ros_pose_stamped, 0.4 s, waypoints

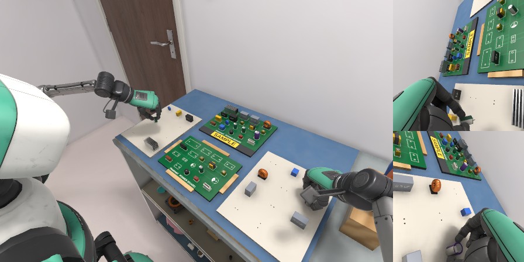R 601 -338 45, 0 -1 -100, 71 71 0, 14, tips 15 27 125, 15 67 125, 6 44 74, -10 40 66, -22 39 59. L 530 233 109, 28 21 -94, -72 70 -5, 3, tips 15 -31 124, 16 -53 125, 6 -45 63, -10 -43 56, -22 -41 51. Base. Camera 219 -349 551, 51 57 -64, 69 -72 -10
right_pose: {position: {x: 0.6005, y: -0.3383, z: 0.0450}, orientation: {x: 0.383, y: 0.924, z: -0.003, w: 0.001}}
right_gripper: {position: 0.0137}
right_thumb: {thumb_x: 0.0151, thumb_y: 0.0266, thumb_z: 0.1246}
right_index: {index_x: 0.0149, index_y: 0.0671, index_z: 0.1251}
right_middle: {middle_x: 0.0063, middle_y: 0.0437, middle_z: 0.0743}
right_ring: {ring_x: -0.0098, ring_y: 0.0401, ring_z: 0.0665}
right_little: {little_x: -0.0216, little_y: 0.0393, little_z: 0.0593}
left_pose: {position: {x: 0.5303, y: 0.2328, z: 0.1085}, orientation: {x: -0.387, y: 0.905, z: 0.044, w: 0.172}}
left_gripper: {position: 0.0033}
left_thumb: {thumb_x: 0.0152, thumb_y: -0.0308, thumb_z: 0.1242}
left_index: {index_x: 0.0164, index_y: -0.0529, index_z: 0.1254}
left_middle: {middle_x: 0.0062, middle_y: -0.0451, middle_z: 0.0627}
left_ring: {ring_x: -0.0098, ring_y: -0.0426, ring_z: 0.0558}
left_little: {little_x: -0.0220, little_y: -0.0414, little_z: 0.0508}
base: {forward: 0.0000, left: 0.0000, turn_left: 0.000}

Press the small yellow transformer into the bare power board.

right_pose: {position: {x: 0.6006, y: -0.3384, z: 0.0451}, orientation: {x: 0.383, y: 0.924, z: -0.003, w: 0.002}}
right_gripper: {position: 0.0136}
right_thumb: {thumb_x: 0.0146, thumb_y: 0.0259, thumb_z: 0.1238}
right_index: {index_x: 0.0148, index_y: 0.0670, index_z: 0.1251}
right_middle: {middle_x: 0.0063, middle_y: 0.0436, middle_z: 0.0743}
right_little: {little_x: -0.0215, little_y: 0.0393, little_z: 0.0592}
left_pose: {position: {x: 0.5253, y: 0.3203, z: 0.0953}, orientation: {x: -0.373, y: 0.841, z: 0.126, w: 0.371}}
left_gripper: {position: 0.0000}
left_thumb: {thumb_x: 0.0171, thumb_y: -0.0427, thumb_z: 0.1209}
left_index: {index_x: 0.0185, index_y: -0.0400, index_z: 0.1204}
left_middle: {middle_x: 0.0062, middle_y: -0.0451, middle_z: 0.0626}
left_ring: {ring_x: -0.0100, ring_y: -0.0424, ring_z: 0.0560}
left_little: {little_x: -0.0216, little_y: -0.0414, little_z: 0.0508}
base: {forward: 0.0000, left: -0.0001, turn_left: 0.000}
